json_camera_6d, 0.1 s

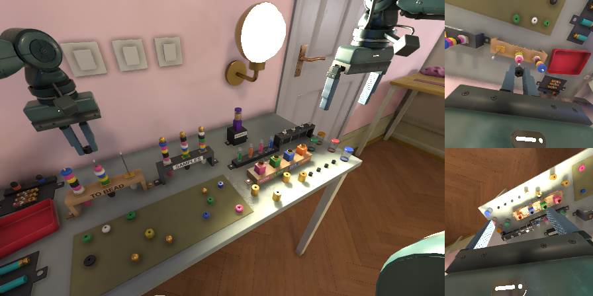R 303 -115 456, 0 81 59, -96 17 -24, 110. L -322 -1 441, 1 80 60, -85 32 -42, 17. Base. Camera 1209, 0 -81 -59
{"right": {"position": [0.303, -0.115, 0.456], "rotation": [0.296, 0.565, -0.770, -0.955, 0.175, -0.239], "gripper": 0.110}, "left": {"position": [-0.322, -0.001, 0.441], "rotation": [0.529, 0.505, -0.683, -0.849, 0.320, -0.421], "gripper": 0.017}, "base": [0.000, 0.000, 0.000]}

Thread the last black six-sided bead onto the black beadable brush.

{"right": {"position": [0.303, -0.115, 0.456], "rotation": [0.296, 0.565, -0.770, -0.955, 0.175, -0.239], "gripper": 0.110}, "left": {"position": [-0.322, 0.012, 0.449], "rotation": [0.529, 0.504, -0.683, -0.848, 0.320, -0.422], "gripper": 0.000}, "base": [0.000, 0.000, 0.000]}
